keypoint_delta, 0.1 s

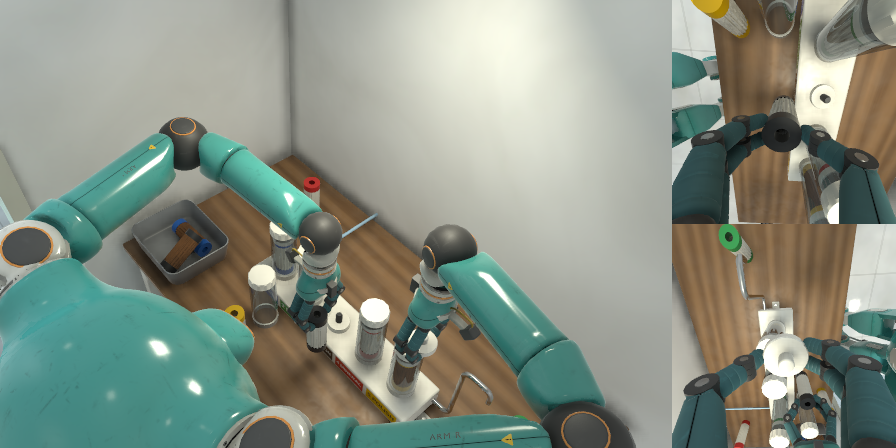R 178 835 512, 0 100 1, -74 1 -67, 39, tips 0 -28 144, 12 28 146, -12 28 146. L 0 950 638, -1 100 0, 75 1 66, 32, tips 0 24 145, 12 -25 146, -12 -25 146. Base. Camera 1128, 3 73 68, 100 -4 0

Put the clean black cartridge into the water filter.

R500500500489500490511500510t500540480i500464485m500463484 L508471526487500490509500510t500467484i500528489m500529489 B500500500
